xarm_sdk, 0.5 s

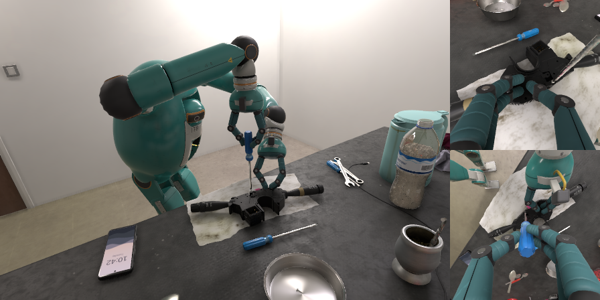R 441 -333 209, 0 0 -100, 100 -3 0, 9, tips 0 -14 145, 12 10 145, -12 15 146. L 495 -313 58, 0 -72 -69, -100 -1 0, 2, tips 0 10 146, 12 -9 146, -12 -9 146. Camera 582 -973 493, -28 86 -42, 96 28 -8
right.set_servo_cartesian([440.7, -332.5, 209.2, 179.9, 0.0, 88.5])
right.set_gripper_position(61)
right.move_thumb(0.0, -13.7, 144.7)
right.move_index(11.5, 10.0, 145.3)
right.move_middle(-11.5, 14.8, 146.0)
left.set_servo_cartesian([495.0, -313.2, 57.7, 179.6, -46.1, -89.1])
left.set_gripper_position(17)
left.move_thumb(0.0, 10.5, 145.7)
left.move_index(11.5, -9.3, 146.3)
left.move_middle(-11.5, -8.9, 146.4)

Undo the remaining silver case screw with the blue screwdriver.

right.set_servo_cartesian([441.8, -332.3, 208.2, 179.7, -0.4, 28.7])
right.set_gripper_position(1)
right.move_thumb(0.0, 9.4, 133.6)
right.move_index(11.5, -2.0, 140.3)
right.move_middle(-11.5, -9.2, 135.0)
left.set_servo_cartesian([494.2, -312.4, 51.6, 179.0, -45.7, -88.7])
left.set_gripper_position(30)
left.move_thumb(0.0, 10.4, 145.0)
left.move_index(11.5, -9.7, 146.3)
left.move_middle(-11.5, -12.8, 148.4)
